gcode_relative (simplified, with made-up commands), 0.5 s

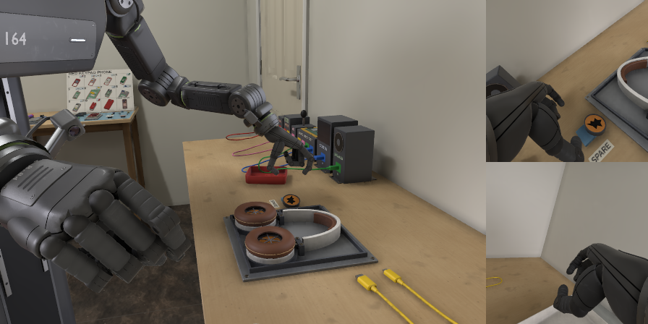R 478 -271 206, 62 24 -75, 76 -42 49, 10, tips 14 23 91, 15 56 91, 5 36 62, -8 34 56, -18 33 50. L 427 332 67, 8 -24 -97, -95 -31 0, 36, tips 12 -6 94, 12 -73 95, 5 -37 62, -9 -34 56, -18 -33 50. Base. Camera 603 -460 343, -33 90 -29, 94 34 -4

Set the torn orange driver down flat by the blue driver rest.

T2 G91 G1 X3.3 Y-10.7 Z-10.1 A1.6 B0.6 C3.6 S36.4
